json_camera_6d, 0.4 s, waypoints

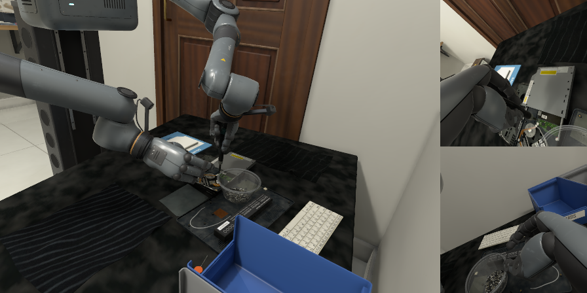R -40 45 640, 69 28 67, 55 39 -73, 8, tips 16 29 123, 25 64 125, 6 44 75, -13 40 67. L 10 -5 791, -14 88 46, 26 48 -84, 8, tips 16 -34 123, 24 -57 124, 6 -59 124, -14 -43 56. Base. Camera 960, 7 -90 -44
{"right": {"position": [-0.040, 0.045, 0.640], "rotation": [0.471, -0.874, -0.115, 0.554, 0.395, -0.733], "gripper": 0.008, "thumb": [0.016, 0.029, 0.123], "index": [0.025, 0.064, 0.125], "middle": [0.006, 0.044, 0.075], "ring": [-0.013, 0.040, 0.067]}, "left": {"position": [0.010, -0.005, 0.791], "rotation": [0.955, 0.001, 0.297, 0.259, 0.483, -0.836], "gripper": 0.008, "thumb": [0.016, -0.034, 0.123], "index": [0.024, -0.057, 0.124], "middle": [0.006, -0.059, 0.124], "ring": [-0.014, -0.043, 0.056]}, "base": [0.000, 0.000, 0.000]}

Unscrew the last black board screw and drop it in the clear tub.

{"right": {"position": [-0.040, 0.045, 0.640], "rotation": [0.470, -0.875, -0.114, 0.556, 0.394, -0.732], "gripper": 0.008, "thumb": [0.017, 0.029, 0.124], "index": [0.025, 0.063, 0.125], "middle": [0.006, 0.044, 0.075], "ring": [-0.013, 0.040, 0.067]}, "left": {"position": [0.010, -0.006, 0.792], "rotation": [0.955, 0.000, 0.297, 0.260, 0.483, -0.836], "gripper": 0.000, "thumb": [0.022, -0.069, 0.106], "index": [0.023, -0.039, 0.116], "middle": [0.006, -0.039, 0.113], "ring": [-0.013, -0.042, 0.057]}, "base": [0.000, 0.000, 0.000]}
